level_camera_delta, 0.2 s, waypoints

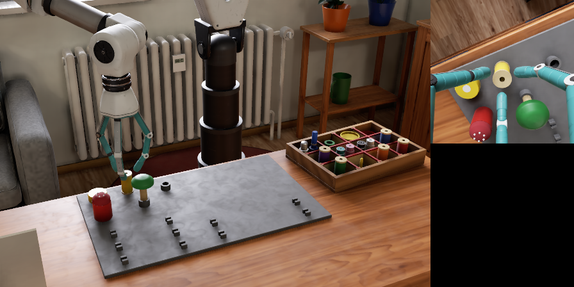R -209 627 1069, 0 100 0, 87 0 -50, 37, tips 0 -25 200, 22 13 199, -22 12 199. Base. Camera 1534, 0 46 89, 100 1 0

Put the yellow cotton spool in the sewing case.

R500514501500500500501t500500500i500500500m500500500 B500500500
